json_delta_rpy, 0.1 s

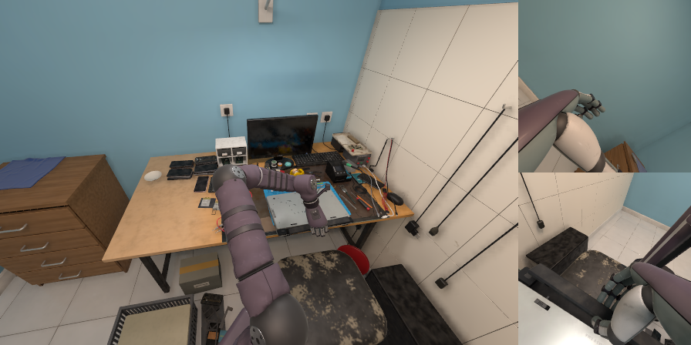R 125 -704 48, 1 -39 -92, -76 59 -26, 22, tips 15 25 139, 21 62 140, 4 61 139, -12 60 136, -27 61 121. L 580 326 296, 95 -30 4, -30 -95 5, 114, tips 15 24 137, 21 -109 141, 4 -109 140, -13 -110 136, -28 -111 118. Camera 22 -73 805, 46 -64 -62, -82 -58 0

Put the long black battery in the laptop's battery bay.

{"right": {"position": {"x": 1.4, "y": 1.4, "z": -0.4}, "grip": 0.06}}
